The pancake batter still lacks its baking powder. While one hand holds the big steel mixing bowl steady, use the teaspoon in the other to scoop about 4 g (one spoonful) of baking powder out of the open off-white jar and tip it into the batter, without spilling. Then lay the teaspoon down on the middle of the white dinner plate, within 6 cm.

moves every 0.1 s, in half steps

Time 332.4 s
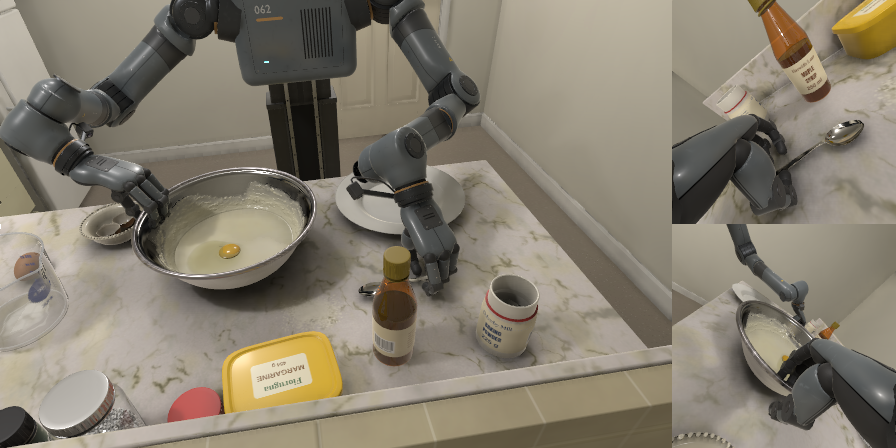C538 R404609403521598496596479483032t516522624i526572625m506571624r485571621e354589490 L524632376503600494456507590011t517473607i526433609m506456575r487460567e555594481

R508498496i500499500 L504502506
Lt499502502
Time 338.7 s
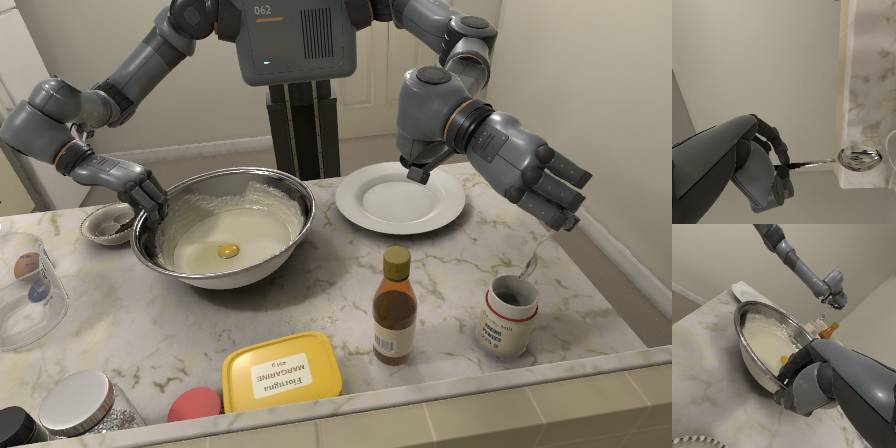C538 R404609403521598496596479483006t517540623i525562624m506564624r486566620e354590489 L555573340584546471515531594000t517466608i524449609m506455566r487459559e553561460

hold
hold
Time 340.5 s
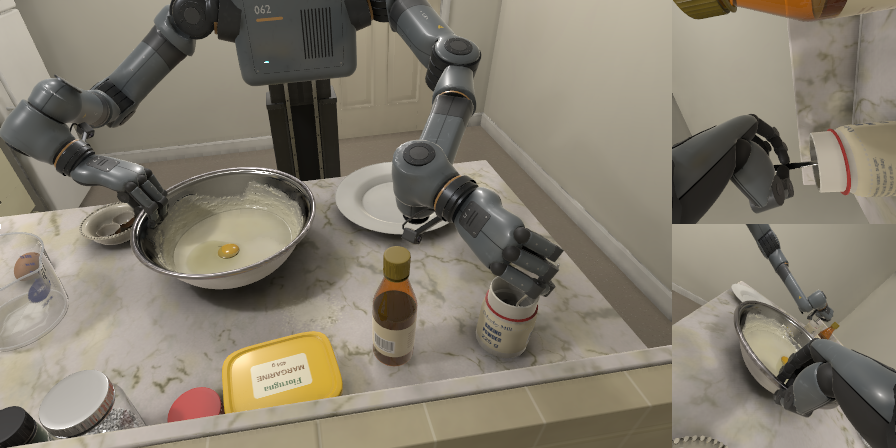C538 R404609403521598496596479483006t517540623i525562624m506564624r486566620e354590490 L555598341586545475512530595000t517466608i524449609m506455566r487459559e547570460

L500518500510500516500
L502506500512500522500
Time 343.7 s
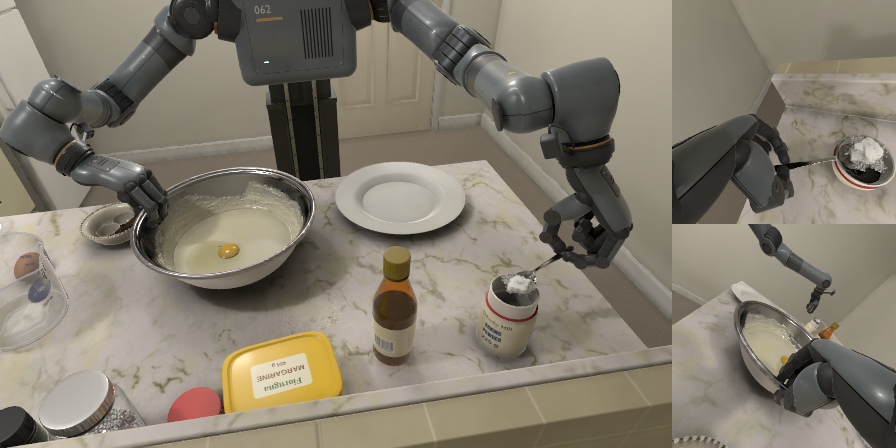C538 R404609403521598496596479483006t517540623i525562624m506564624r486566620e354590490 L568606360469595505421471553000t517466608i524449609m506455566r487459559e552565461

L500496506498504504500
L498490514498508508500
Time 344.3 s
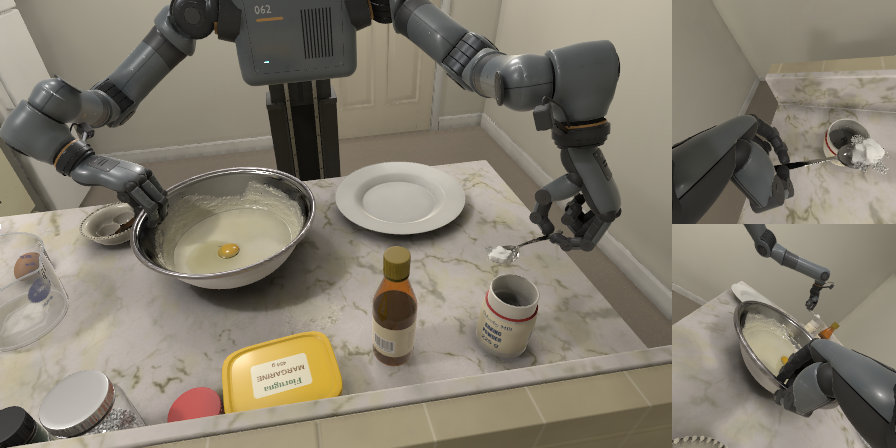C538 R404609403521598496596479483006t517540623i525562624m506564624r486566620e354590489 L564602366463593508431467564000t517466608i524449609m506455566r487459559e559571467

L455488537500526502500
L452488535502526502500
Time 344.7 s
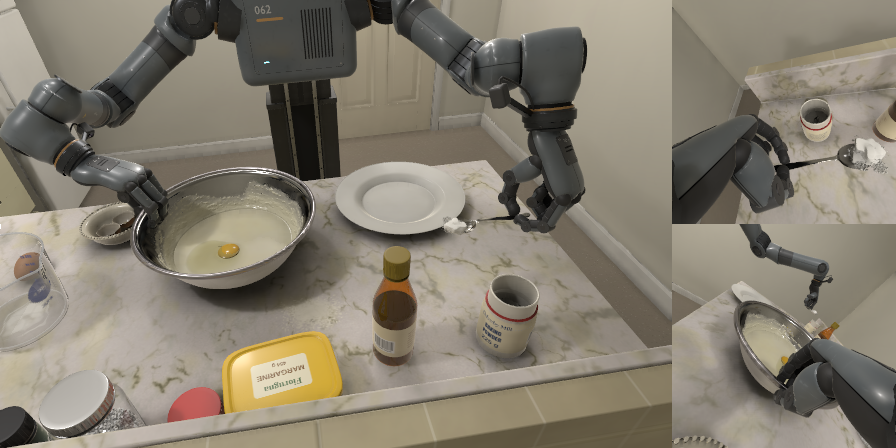C538 R404609403521598496596479483006t517540623i525562624m506564624r486566620e354590489 L554599374465593515445467576000t517466608i524449609m506455566r487459559e563575472

L438494525500524502500
L436494521500524502500
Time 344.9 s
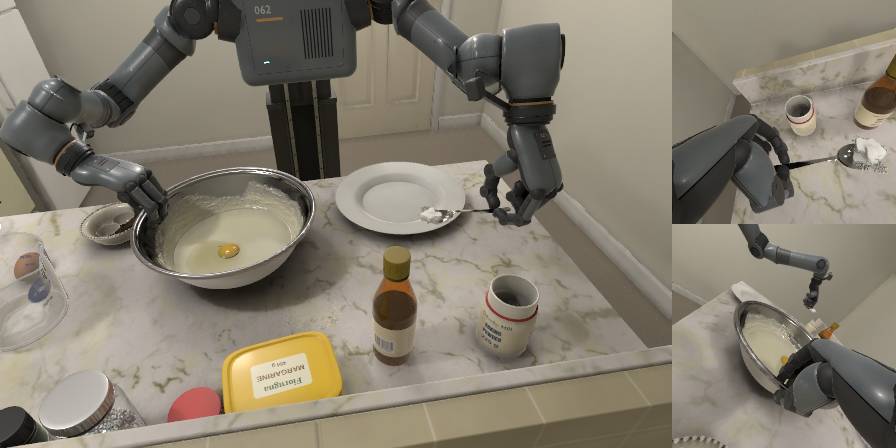C538 R404609403521598496596479483006t517540623i525562624m506564624r486566620e354590489 L547598377466592518452467581000t517466608i524449609m506455566r487459559e563577474

L434496519502522500500
L430498517502522500500
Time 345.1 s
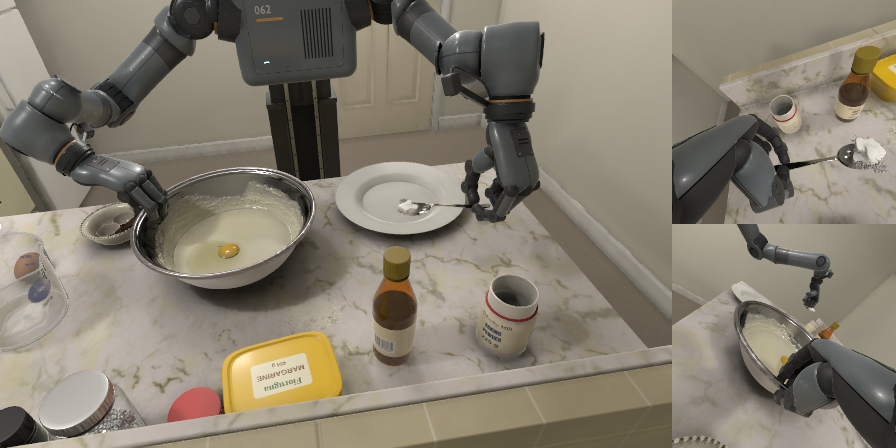C538 R404609403521598496596479483006t517540623i525562624m506564624r486566620e354590489 L539598379468592521459467585000t517466608i524449609m506455566r487459559e562578473

L426500515500520502500
L426500513500520502500
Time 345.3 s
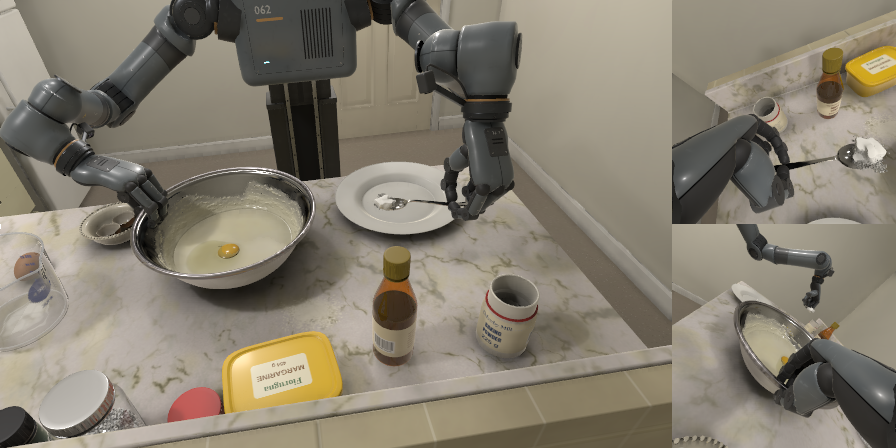C538 R404609403521598496596479483006t517540623i525562624m506564624r486566620e354590489 L531598381469592523466467588000t517466608i524449609m506455566r487459559e560580473

L426500513500520500500
L422500511500520500500
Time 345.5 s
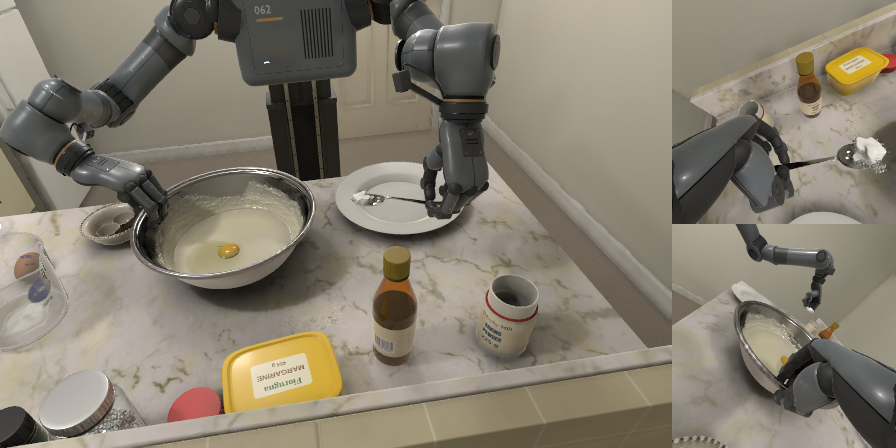C538 R404609403521598496596479483006t517540623i525561624m506564624r486566620e354590489 L523598383472592526473467590000t517466608i524449609m506455566r487459559e558581472

L422500509500518500500
L422502509502518500500
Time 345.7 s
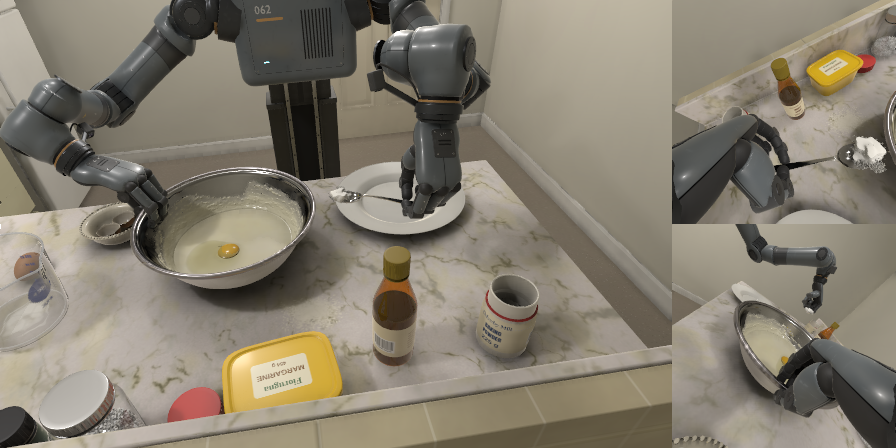C538 R404609403521598496596479483006t517540623i525562624m506564624r486566620e354590489 L514598384474592527479467592000t517466608i524449609m506455566r487459559e555581470

L422502511502520502500
L422502511500520502500
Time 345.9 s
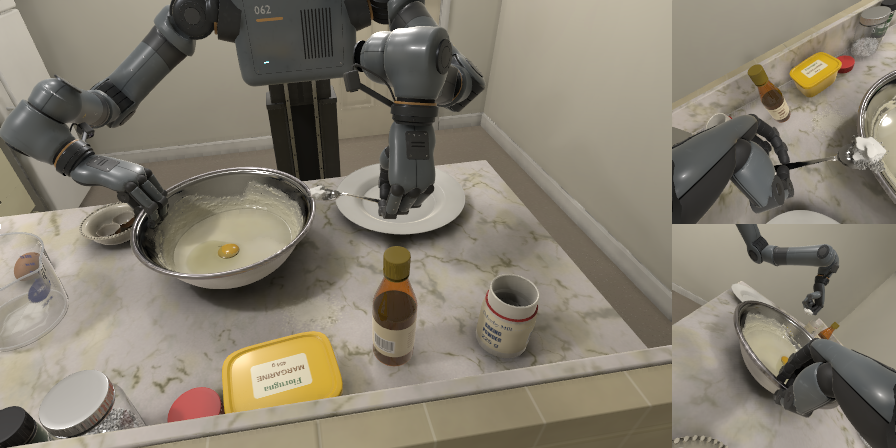C538 R404609403521598496596479483006t517540623i525562624m506564624r486566620e354590489 L506598385476592530487466593000t517466608i524449609m506455566r487459559e552581468

L420500511500518500500e472496484
L418500511500518500500e470494482
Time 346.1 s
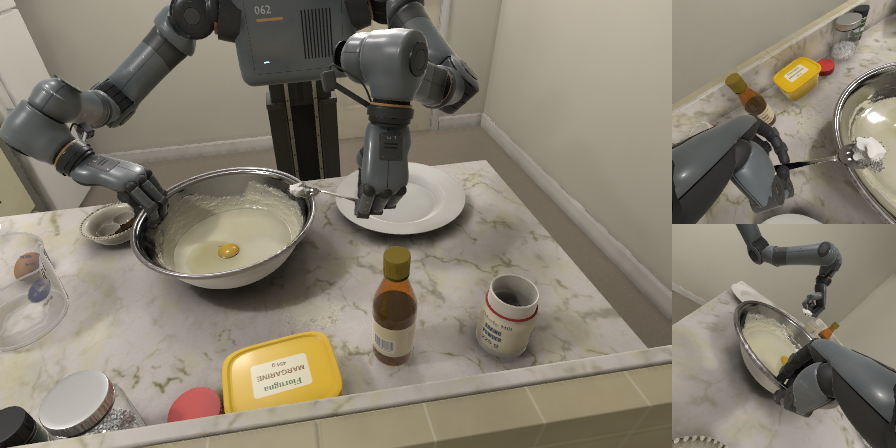C538 R404609403521598496596479483006t517540623i525561624m506564624r486566620e354590489 L497598386478592532493466594000t517466608i524449609m506455566r487459559e549581466

L420500511500518502500
L424502511500518502500
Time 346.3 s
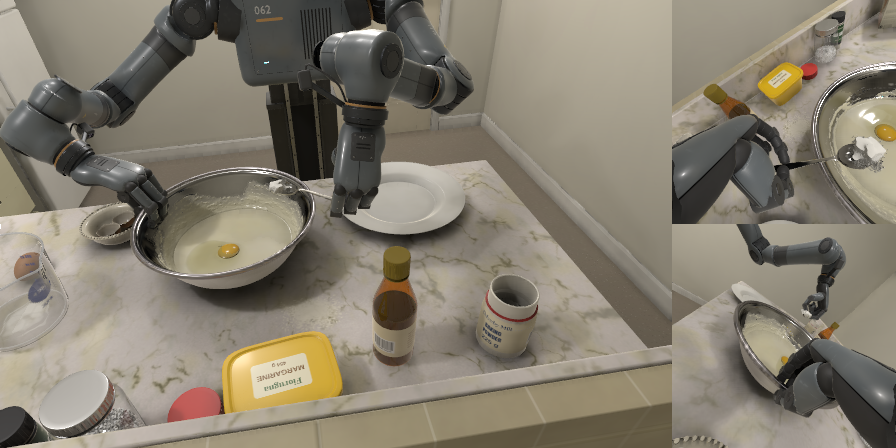C538 R404609403521598496596479483006t517540623i525562624m506564624r486566620e354590489 L488598388480592533500466594000t517466608i524449609m506455566r487459559e545581464

L436502509500516500500
L448502507500512500500
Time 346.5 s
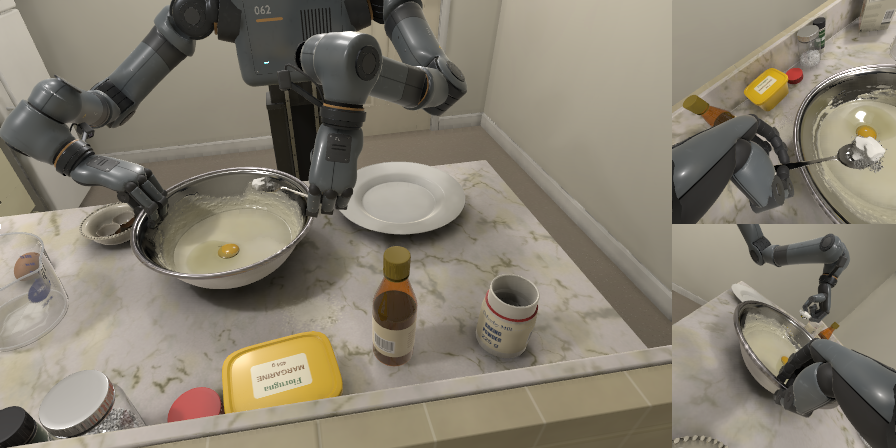C538 R404609403521598496596479483006t517540623i525562624m506564624r486566620e354590489 L480599389482592535506466594000t517466608i524449609m506455566r487459559e541580463

L464500505500508502500
L476500504
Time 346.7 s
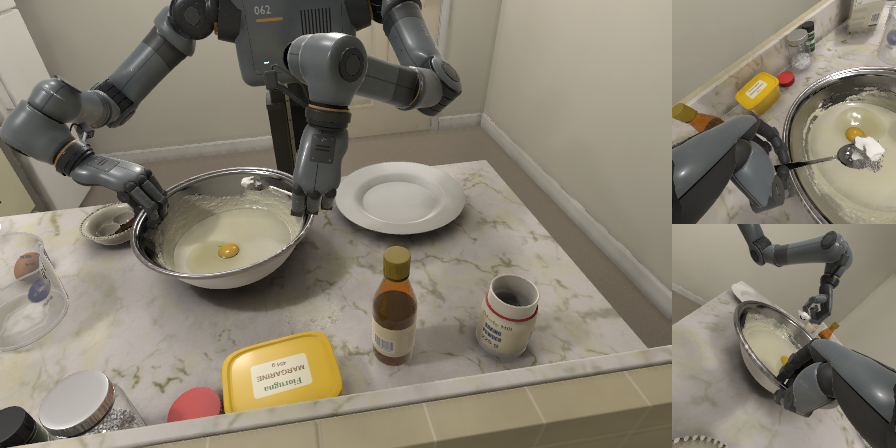C538 R404609403521598496596479483006t517540623i525562624m506564624r486566620e354590489 L476599389483592535509466594000t517466608i524449609m506455566r487459559e539580462

L490500502498502500500
hold
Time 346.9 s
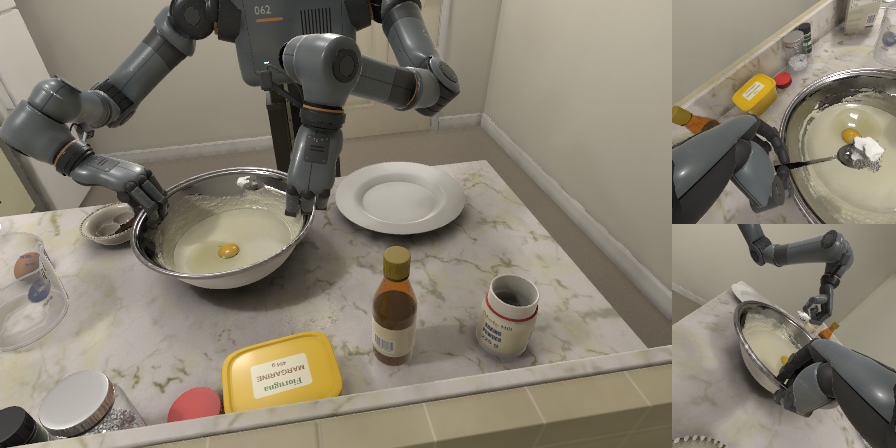C538 R404609403521598496596479483006t517540623i525562624m506564624r486566620e354590489 L474599389484592535510466594000t517466608i524449609m506455566r487459559e538580461

hold
hold
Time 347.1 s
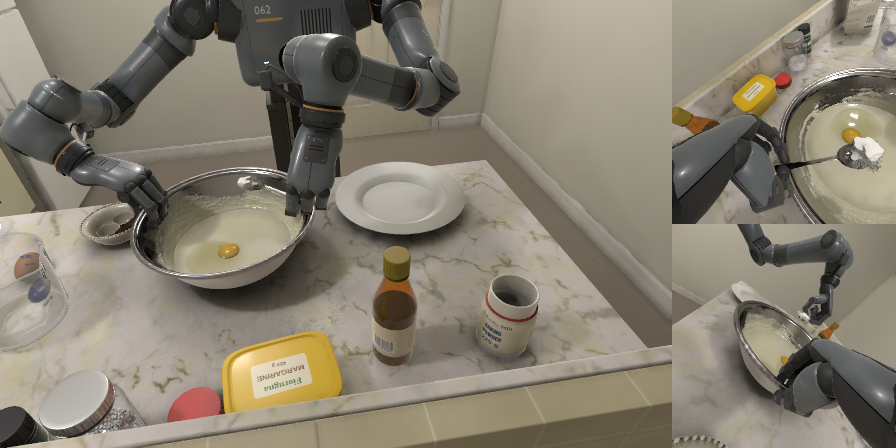C538 R404609403521598496596479483006t517540623i525561624m506564624r486566620e354590489 L474599389484592535510467594000t517466608i524449609m506455566r487459559e538580461

L500498500
hold
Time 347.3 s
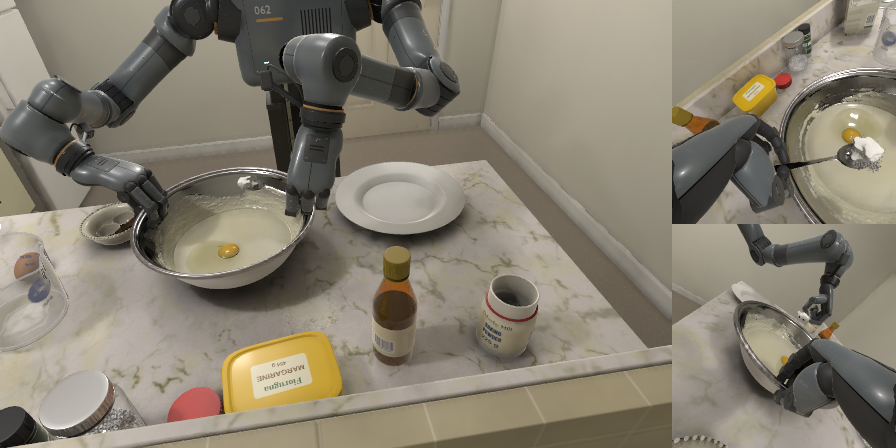C538 R404609403521598496596479483006t517540623i525561624m506564624r486566620e354590489 L474599389484592535510467594000t517466608i524449609m506455566r487459559e538580461

L500498500498500498500
Rt501506498i500495498m500499500 L498496500494502494500
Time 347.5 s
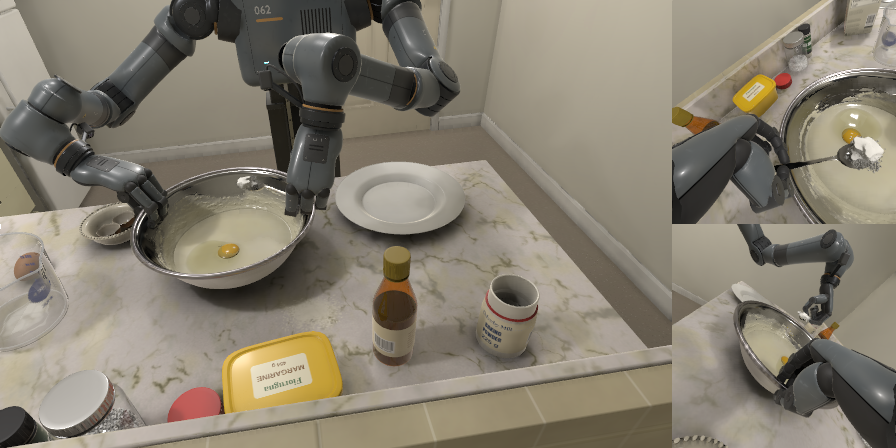C538 R404609403521598496596479483006t517540623i525561624m506564624r486566620e354590489 L474599389484593534510467594000t517466608i524449609m506455566r487459559e538580461

L494492500486504488500
L490490502478504482500
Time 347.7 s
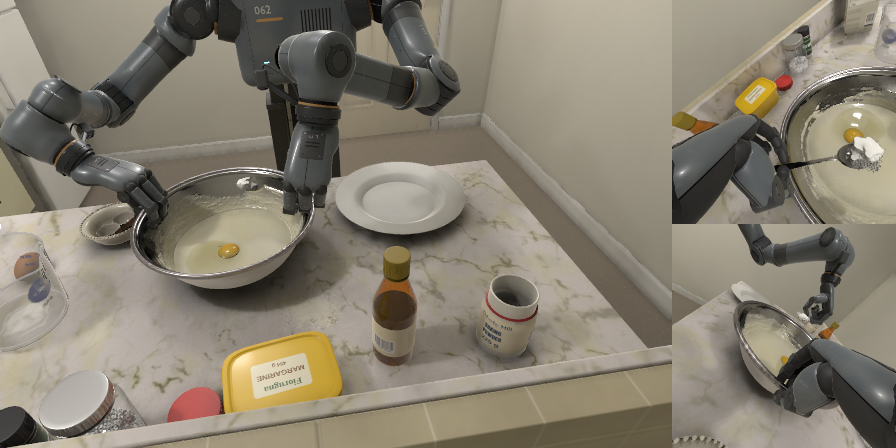C538 R404609403521598496596479483006t517540623i525561624m506564624r486566620e354590489 L474598389489595530510471595000t517466608i524449609m506455566r487459559e538579461

L486488504474504478500
L484488504474504476500
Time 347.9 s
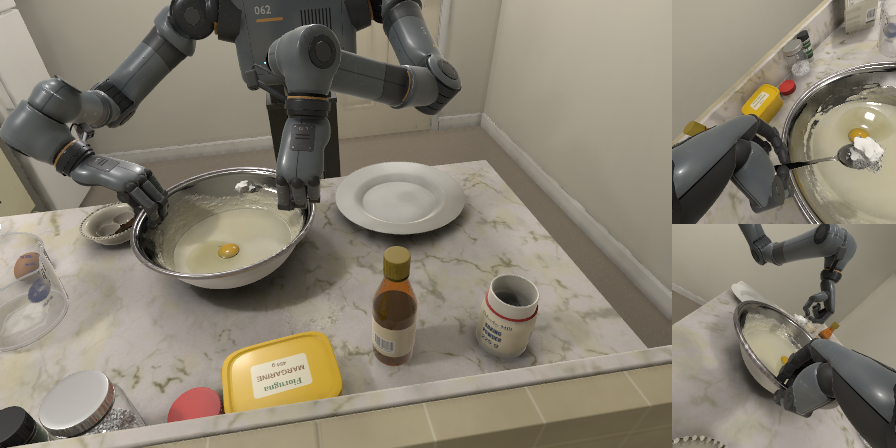C538 R404609403521598496596479483006t517540623i525561624m506564624r486566620e354590489 L473597389497598520509480598000t517466608i524449609m506455566r487459559e538578461

L482488504472506476500
L480488506472506476500
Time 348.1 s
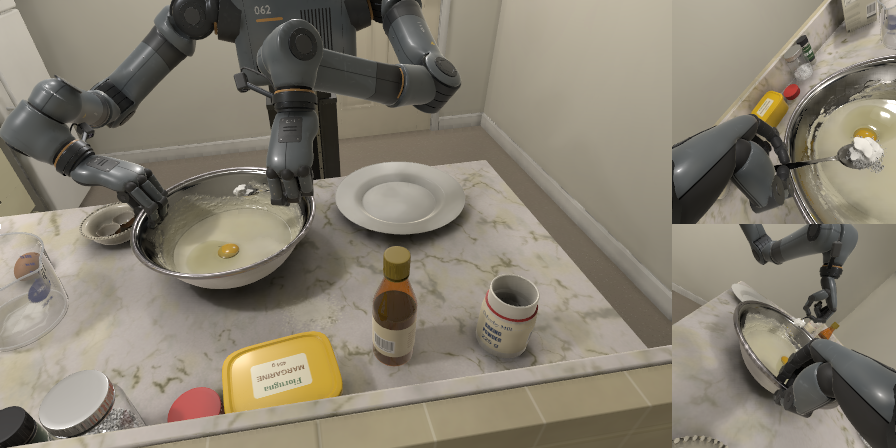C538 R404609403521598496596479483006t517540623i525561624m506564624r486566620e354590489 L471595389507599510510489599000t517466608i524449609m506455566r487459559e538577460

L480488508472504476500
L480488510472506476500
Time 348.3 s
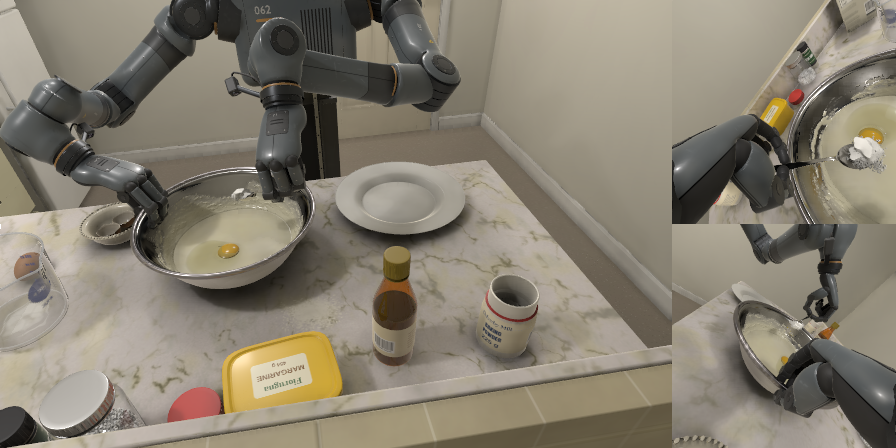C538 R404609403521598496596479483006t517540623i525561624m506564624r486566620e354590489 L469594389517599499511499599000t517466608i524449609m506455566r487459559e537576459

L480488512472506478500
L480488514472504478500
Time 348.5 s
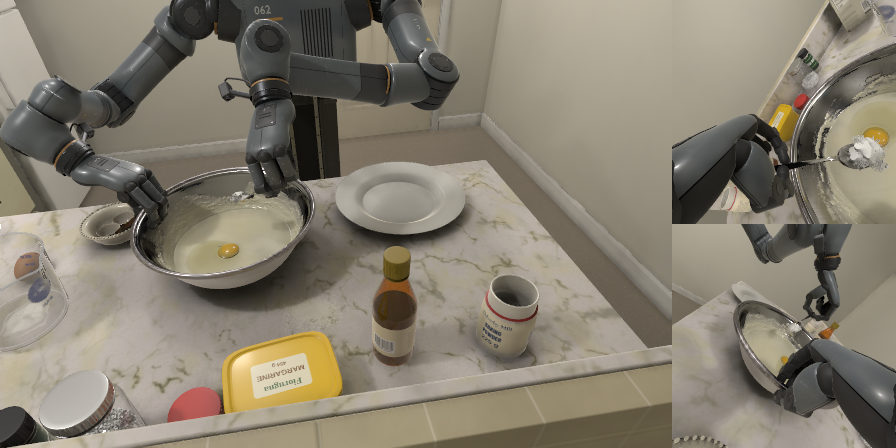C538 R404609403521598496596479483006t517540623i525561624m506564624r486566620e354590489 L467593390525596488514509599000t517466608i524449609m506455566r487459559e536575459

L482486516470504478500e496484492
L484486518470504480500e496482492
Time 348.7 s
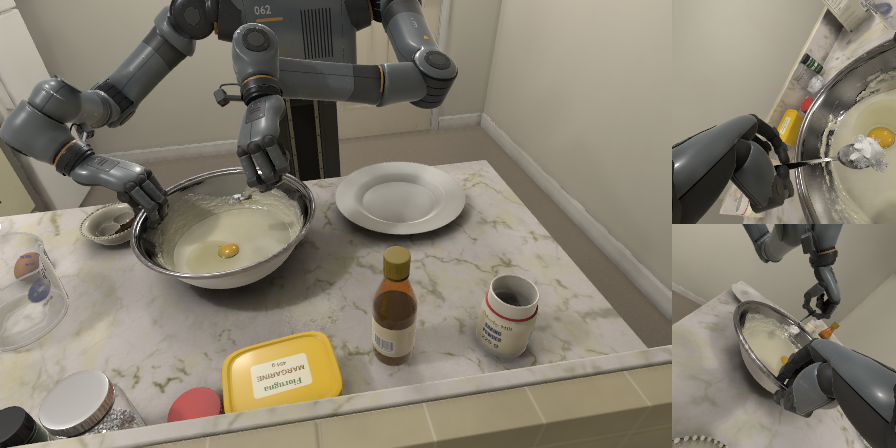C538 R404609403521598496596479483006t517540623i525561624m506564624r486566620e354590489 L465591391533591477517519597000t517466608i524449609m506455566r487459559e536573458

L484488518470504480500
L484488520468504480500
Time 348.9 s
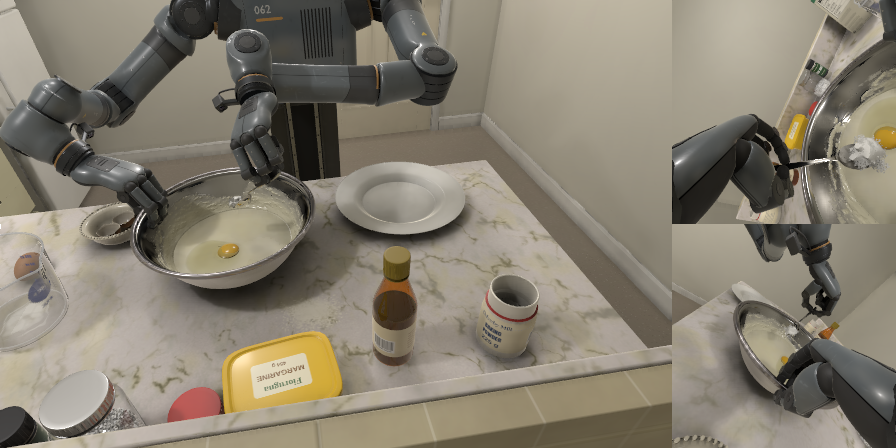C538 R404609403521598496596479483006t517540623i525561624m506563624r486566620e354589490 L463589393540585466520528594000t517466608i524449609m506455566r487459559e535572457

L482490520468504480500
L482492522470504480500
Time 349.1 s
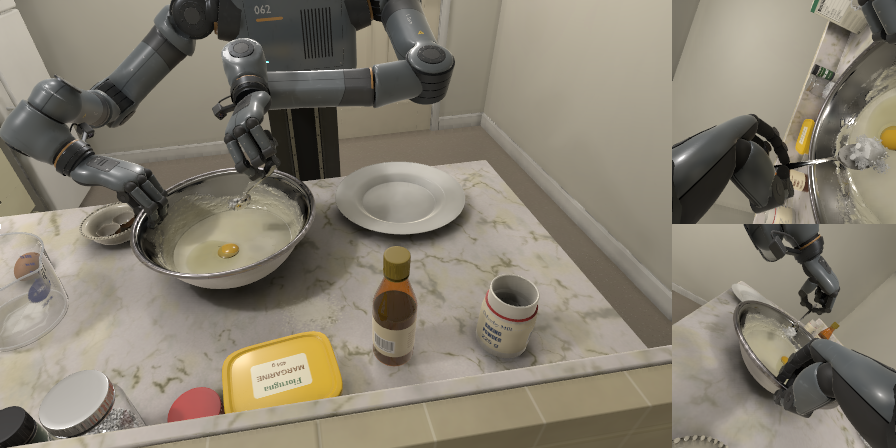C538 R404609403521598496596479483006t517540623i525561624m506563624r486566620e354590490 L461588395545577455524538589000t517466608i524449609m506455566r487459559e534571456

L482494522470504480500
L482494524470504480500
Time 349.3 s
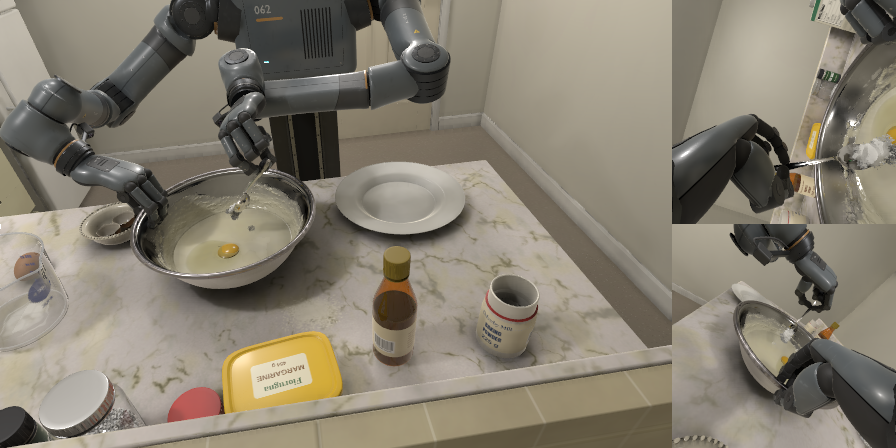C538 R404609403521598496596479483006t517540623i525561624m506563624r486566620e354590490 L459587397550567446529546584000t517466608i524449609m506455566r487459559e532570456

L482498524470504480500
L482498522472504480500e478486492
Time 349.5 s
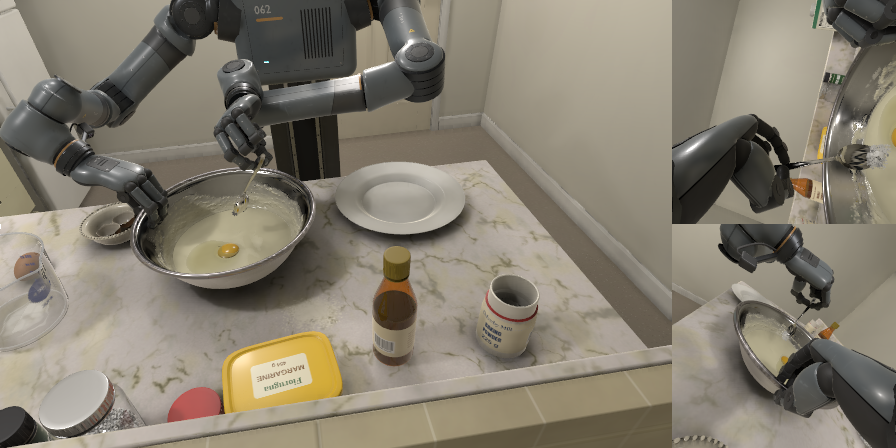C538 R404609403521598496596479483006t517540623i525561624m506563624r486566620e354590490 L457586399554556438534553578000t517466608i524449609m506455566r487459559e530569455

L486500520476504484500e478484492
L490500514484502490500e486492496
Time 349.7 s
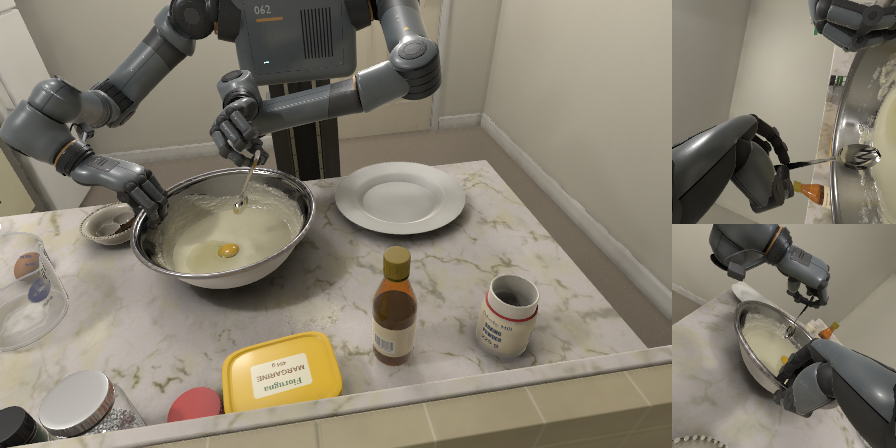C538 R404609403521598496596479483006t517540623i525561624m506564624r486566620e354590490 L456586401557546432539558572000t517466608i524449609m506455566r487459559e528567454

L496502508492500494500
L500500504
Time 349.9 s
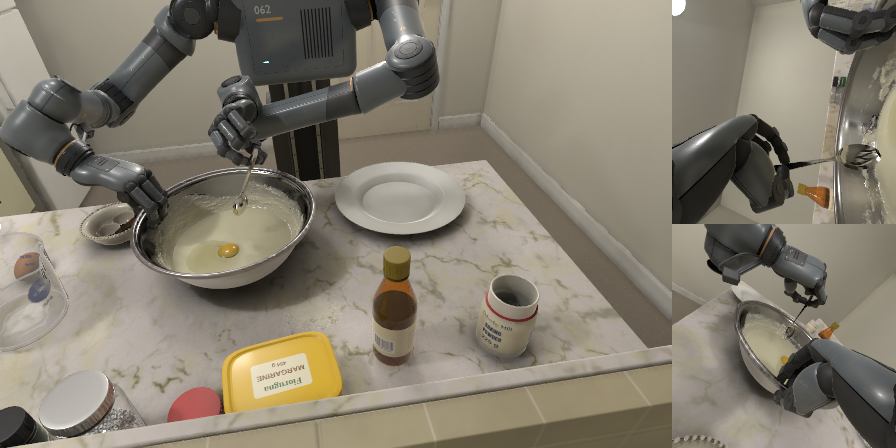C538 R404609403521598496596479483006t517540623i525561624m506564624r486566620e354590490 L455586402558543430541559570000t517466608i524449609m506455566r487459559e527567454

hold
L500500500500500500500
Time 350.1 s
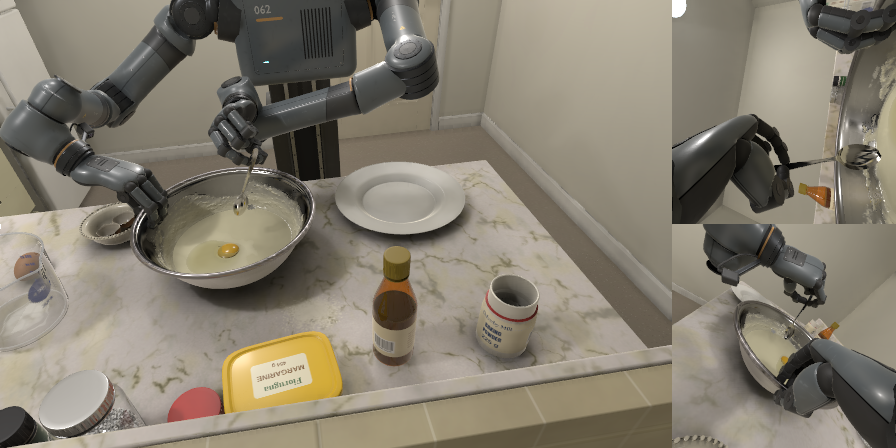C538 R404609403521598496596479483006t517540623i525561624m506563624r486566620e354590490 L455586402558542430541559570000t517466608i524449609m506455566r487459559e527567454

hold
hold
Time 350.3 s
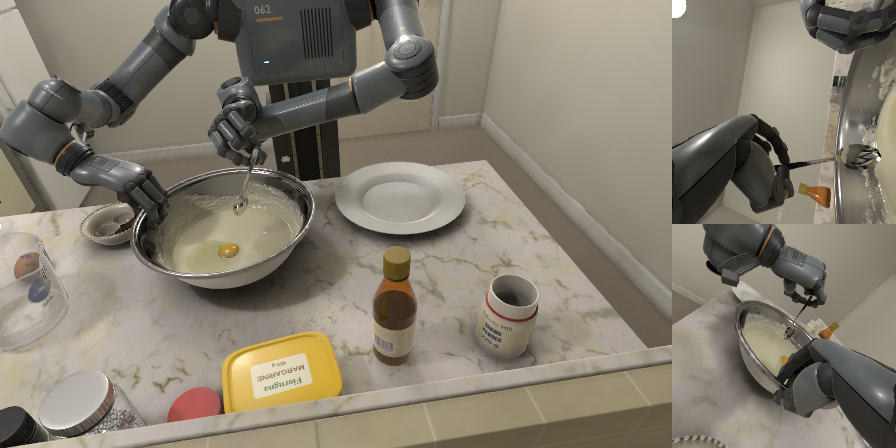C538 R404609403521598496596479483006t517540623i525561624m506563624r486566620e354590490 L455586402558542430541559570000t517466608i524449609m506455566r487459559e526567454

hold
L502488500506502506500
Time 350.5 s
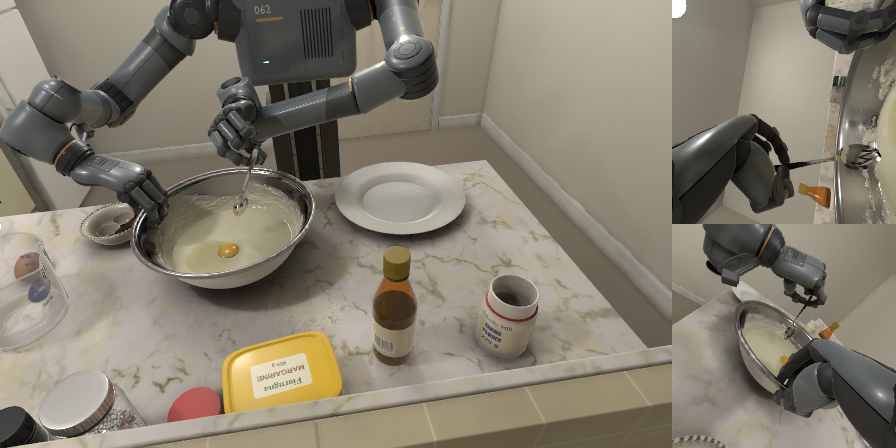C538 R404609403521598496596479483006t517540623i525561624m506563624r486566620e354590490 L455586402558542430541559570000t517466608i524449609m506455566r487459559e526567454

L504476500512502510500
L504466498520502516500
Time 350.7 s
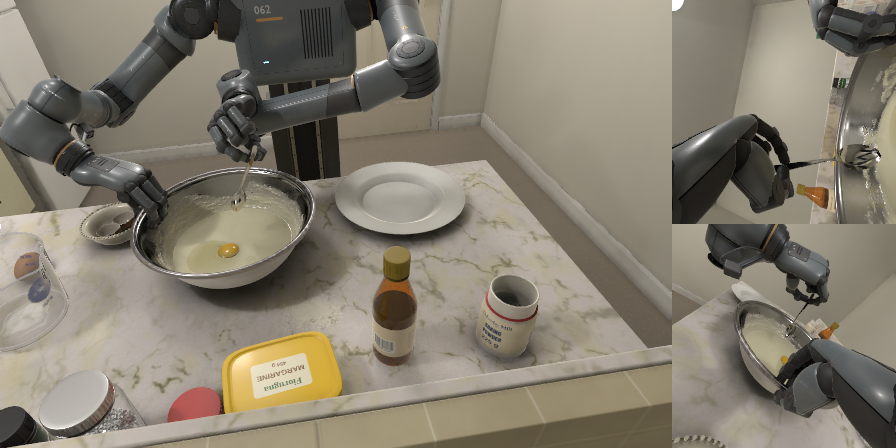C538 R404609403521598496596479483006t517540623i525561624m506563624r486566620e354590490 L455583402556547432539558572000t517466608i524449609m506455566r487459559e528567454

L506460500526504520500
L514462502528504522500
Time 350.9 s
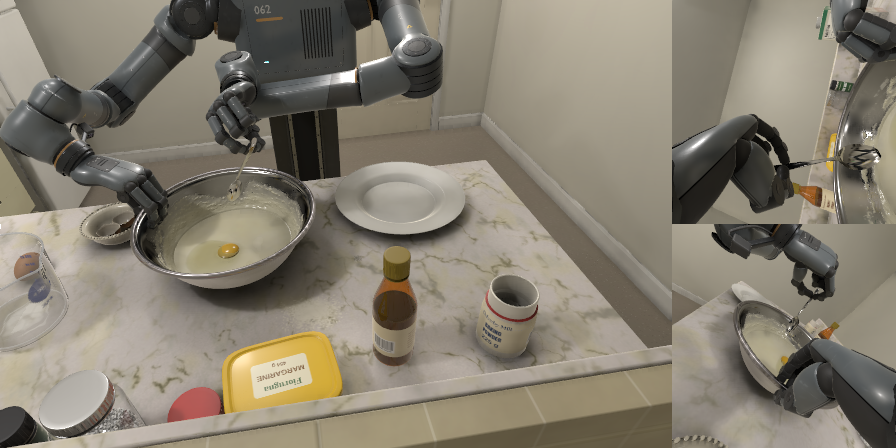C538 R404609403521598496596479483006t517540623i525561624m506564624r486566620e354590490 L455579402551558436536553577000t517466608i524449609m506455566r487459559e530567454

Rt500504499i500497500 L524468506528504522500
Rt500501500i500499500 L542482511528504522500e548512515
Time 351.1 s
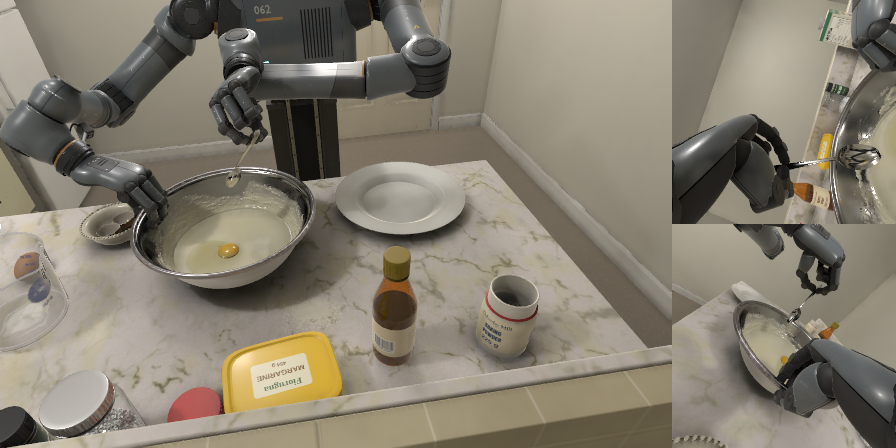C538 R404609403521598496596479483006t517540623i525561624m506564624r486566620e354590490 L457576403545569442533547582000t517466608i524449609m506455566r487459559e533568455

Rt500499500i500501500m500501500r500501500 L558498515528502524500e564520523
Rt500499500m500502500r500502500 L572510519528502524500e574528535
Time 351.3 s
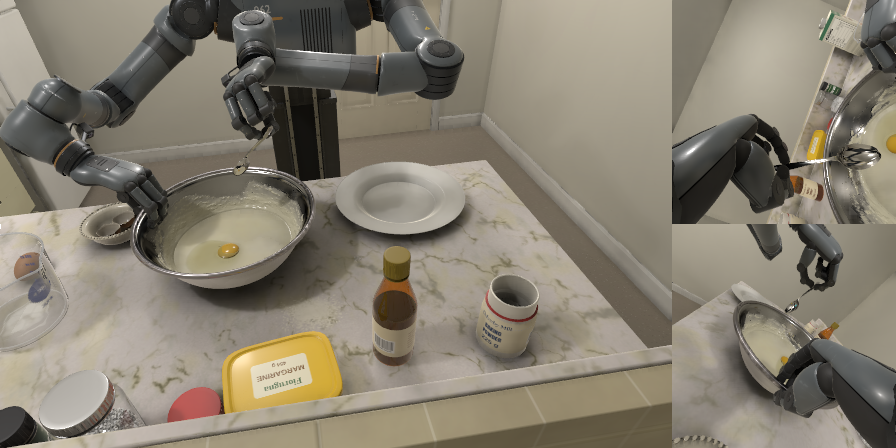C538 R404609403521598496596479483008t517538623i525562624m506564624r486566620e354590489 L463576405537578450529541586000t517466608i524449609m506455566r487459559e540570458

Rt500499500i500502500m500503500r500503500 L578514523528504522500e579532545
Rt500498500i500503500m500503500r500503500 L580516523528504522500e579530553
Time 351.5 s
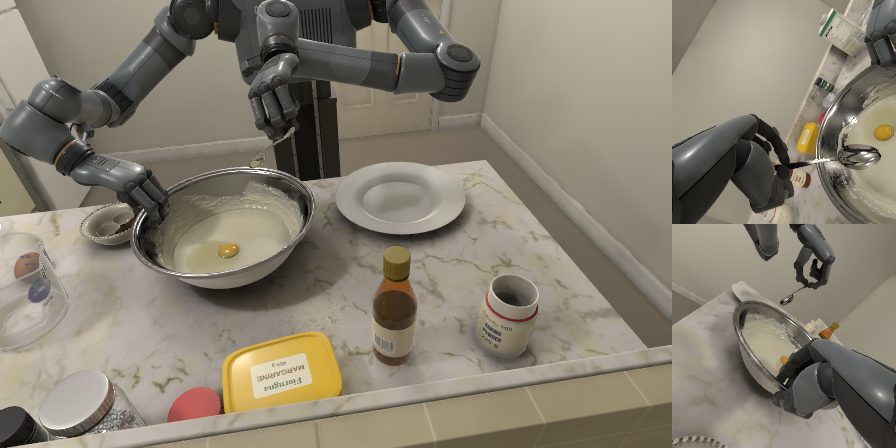C538 R404609403521598496596479483010t517537623i525563624m506565624r486567620e354590489 L471578407529586458527534590000t517466608i524449609m506455566r487459559e549573463

Rt500492500i501506500m500506500r500506500 L580518523528502522500
Rt500482499i501511500m500510500r499510500 L580518523528502522500
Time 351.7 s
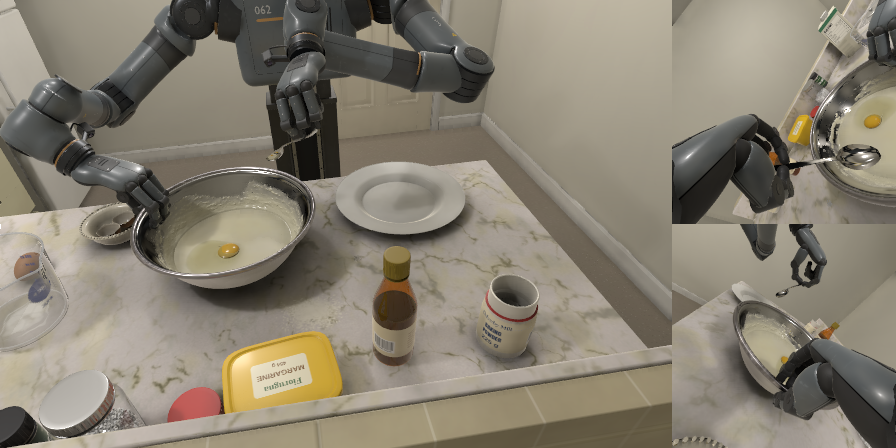C538 R404609403521598496596479483015t517535623i525565624m506568624r485570620e354590489 L480580410521592467526527593000t517466608i524449609m506455566r487459559e558577469

R500500500t500486500i501508500m500507500r499507500 L580518521528504520500
Ri500504500m500503500r500503500 L580518521528504520500
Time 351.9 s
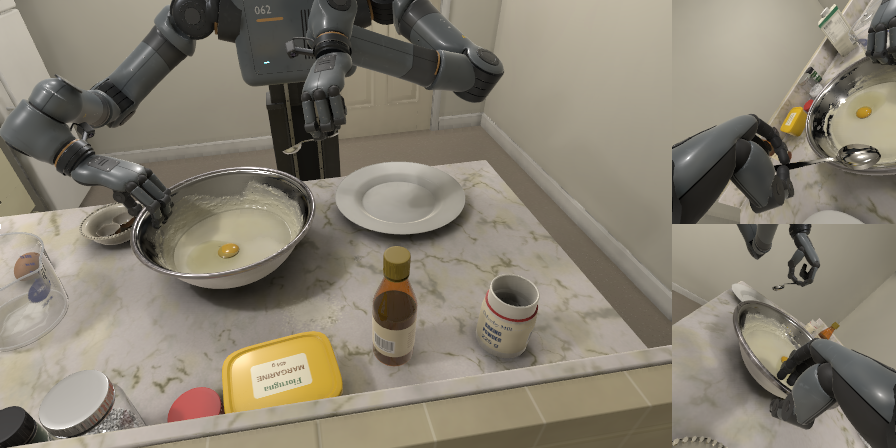C538 R404609403521598496596479483034t517523623i526573624m506574624r485577621e354590489 L488583413512597477525519595000t517466608i524449609m506455566r487459559e565580477

Rm500499501r500498500 L580520523528502522500
Rr500497500 L582528523528502522500
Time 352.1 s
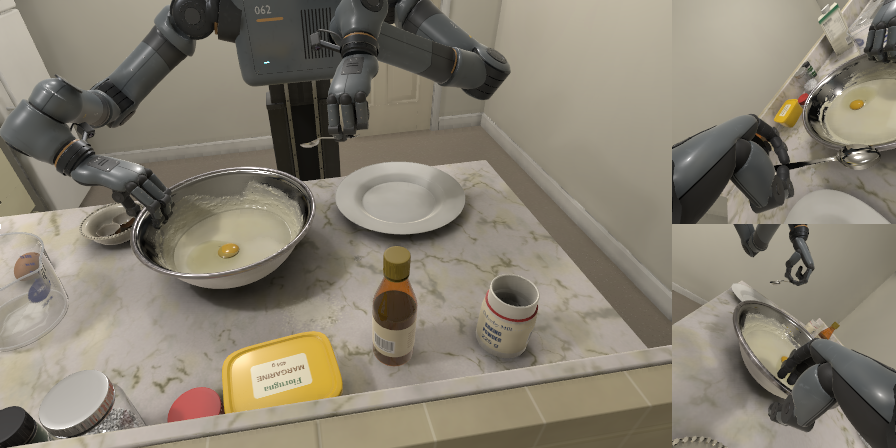C538 R404609403521598496596479483036t517521623i526573624m506574624r485576621e354590489 L497585416504599487525511596000t517466608i524449609m506455566r487459559e571582486

R500498500 L584540523526504520500
R498486500 L580556523522502516500
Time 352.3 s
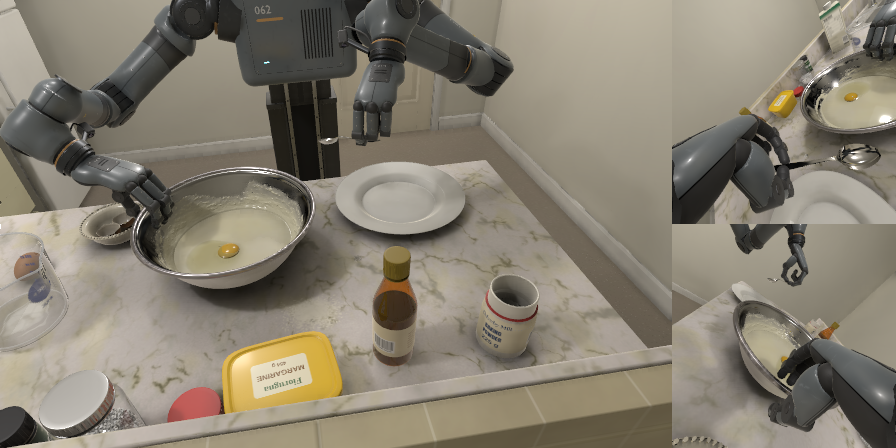C538 R404609403521598496596479483036t517521623i526573624m506574625r485574621e354590489 L506589419495600497526504596000t517466608i524449609m506455566r487459559e576584496

R494472502 L574568523518500512500
R490458502 L568576521514500510500
